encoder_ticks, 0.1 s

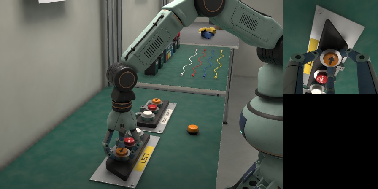R joints -39 52 77 -5 46 53, 451 389 849, 0 1 -100, 99 -17 0, 52, tips 0 -34 146, 30 17 146, -29 16 146. Torso joints 291. Base. Camera 160 1222 1368, 25 -91 -34, -96 -27 1
1601,2634,2924,1986,2571,2648,52,0,-34,146,30,17,146,-29,16,146,291,0,0,2048

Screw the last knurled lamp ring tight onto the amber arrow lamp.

1598,2637,2921,1983,2570,2961,37,0,-18,140,9,3,137,-10,5,139,291,0,0,2048
